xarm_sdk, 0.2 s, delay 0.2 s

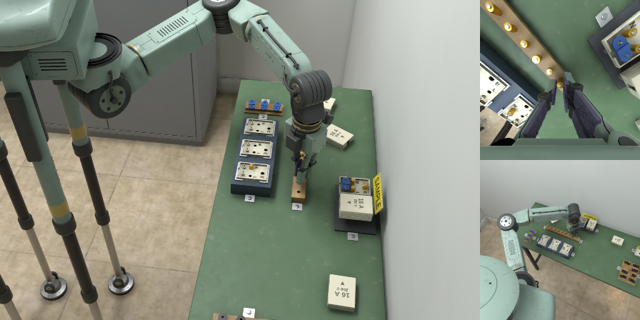R 690 -120 61, 0 0 -100, 64 -77 0, 11. Base. Camera 502 -1036 993, 3 72 -70, 100 -4 1
arm.set_servo_cartesian([689.7, -120.3, 60.9, -179.8, -0.1, 39.9])
arm.set_gripper_position(78)
base.move(0.0, 0.0, 0.0)

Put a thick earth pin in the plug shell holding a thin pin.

arm.set_servo_cartesian([689.6, -120.2, 68.0, -179.8, -0.1, 39.9])
arm.set_gripper_position(62)
base.move(-0.2, 0.0, 0.0)
